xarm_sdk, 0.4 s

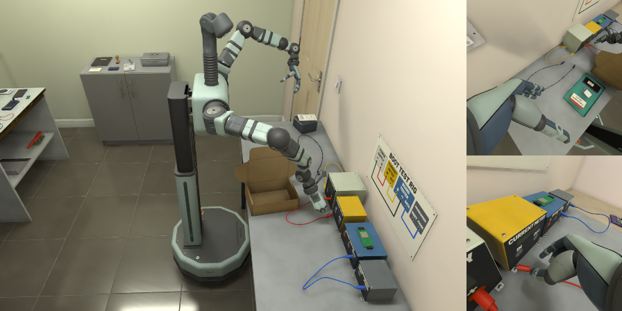R 562 -390 60, 50 16 -85, 11 -99 -12, 14, tips 12 21 104, 13 58 105, 5 36 62, -8 34 55. L 473 250 372, -61 -42 -67, -79 23 57, 81, tips 13 10 103, 18 -89 104, 3 -89 105, -11 -90 102. Base. Camera 109 -1403 1150, 3 80 -60, 100 -4 -1
right.set_servo_cartesian([562.0, -390.4, 59.9, -172.3, -30.5, 2.7])
right.set_gripper_position(146)
right.move_thumb(12.5, 20.7, 104.4)
right.move_index(13.0, 57.9, 105.1)
right.move_middle(5.3, 36.4, 62.2)
right.move_ring(-8.3, 34.0, 55.2)
left.set_servo_cartesian([472.8, 250.2, 372.0, 139.8, -27.9, -84.5])
left.set_gripper_position(850)
left.move_thumb(12.6, 10.3, 103.3)
left.move_index(17.7, -89.0, 104.3)
left.move_middle(3.3, -89.5, 105.3)
left.move_ring(-10.6, -90.1, 102.1)
base.move(0.0, 0.0, 0.0)

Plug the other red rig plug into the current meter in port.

right.set_servo_cartesian([556.8, -393.4, 48.7, -177.4, -30.5, 20.3])
right.set_gripper_position(141)
right.move_thumb(12.5, 20.3, 104.4)
right.move_index(12.9, 57.3, 105.0)
right.move_middle(5.3, 36.6, 62.1)
right.move_ring(-8.3, 34.0, 55.3)
left.set_servo_cartesian([472.5, 250.1, 372.2, 139.8, -27.9, -84.5])
